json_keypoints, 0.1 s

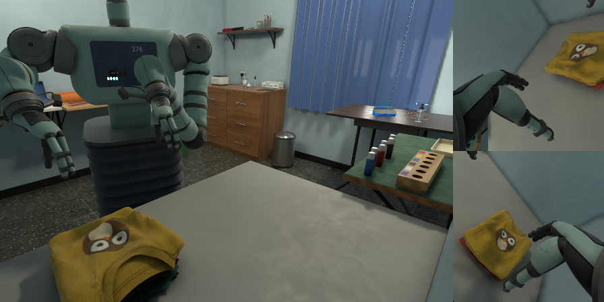R 424 -186 195, 10 4 -99, 88 46 11, 81, tips 13 -11 103, 18 87 105, 3 89 105. L 360 39 195, 10 1 -100, -99 -12 -10, 81, tips 13 10 103, 18 -89 104, 3 -90 105. Base. Camera 986 -92 398, -85 41 -34, 44 90 0
{"right": {"points": [411.9, -190.8, 314.2, 379.6, -208.7, 189.5, 468.5, -162.9, 200.4], "thumb": [12.6, -10.6, 103.2], "index": [17.5, 87.5, 104.8], "middle": [3.4, 89.3, 105.1]}, "left": {"points": [348.4, 38.0, 314.7, 310.6, 33.2, 190.3, 410.0, 45.4, 200.3], "thumb": [12.8, 10.4, 103.3], "index": [17.9, -89.1, 104.0], "middle": [3.2, -89.7, 105.0]}, "base": [0.0, 0.0, 0.000]}

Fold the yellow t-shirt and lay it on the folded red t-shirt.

{"right": {"points": [412.0, -190.8, 315.6, 378.6, -208.0, 191.1, 467.8, -162.6, 201.5], "thumb": [12.6, -10.7, 103.4], "index": [17.5, 89.6, 104.6], "middle": [3.4, 89.5, 105.1]}, "left": {"points": [348.1, 40.3, 316.6, 310.1, 36.1, 192.2, 409.4, 48.3, 202.1], "thumb": [12.9, 10.4, 103.4], "index": [17.8, -89.0, 104.0], "middle": [3.3, -89.9, 104.9]}}
